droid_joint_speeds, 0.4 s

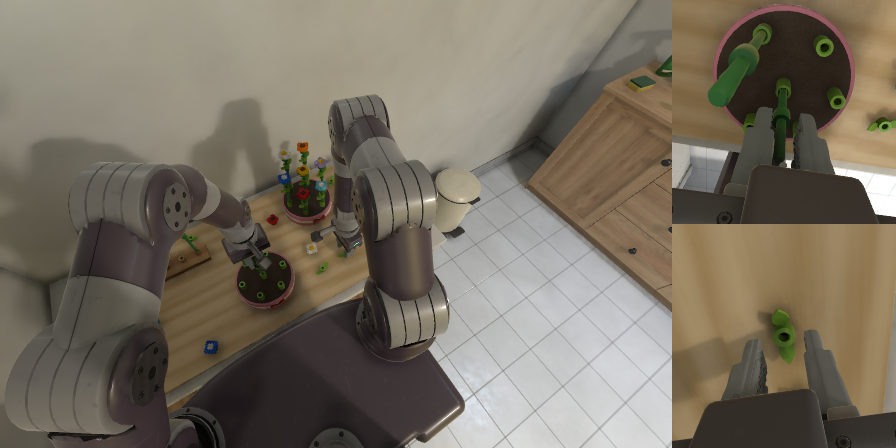R joints 17 42 41 98 11 -1 61, 347 -277 53, 0 0 -100, -100 -2 0, 32. L joints -33 36 26 94 -1 25 33, 393 -26 161, 0 0 -100, 0 -100 0, 20. Torso joints 820. Base. Camera 2 -37 881, 45 -27 -85, -51 -86 0

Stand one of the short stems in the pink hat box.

[0.00, 0.00, 0.00, 0.00, 0.00, 0.00, 0.00, 0.66, 0.14, -0.43, -0.10, 0.24, 0.01, 0.29, -0.15, 0.79, 0.000, 0.000, 0.000, 0.000]
